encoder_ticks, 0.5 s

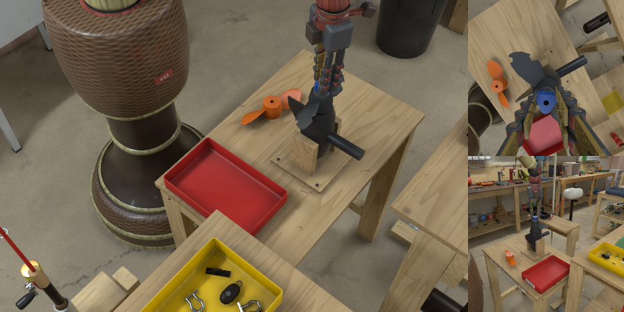R joints -14 23 19 87 0 50 124, 635 149 296, 0 1 -100, 94 -34 0, 31. Torso joints 277. Camera 1144 -529 1162, -46 37 -81, 67 74 -4
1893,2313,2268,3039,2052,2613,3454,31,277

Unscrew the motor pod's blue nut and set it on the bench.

1894,2311,2273,3035,2053,2613,2715,0,277
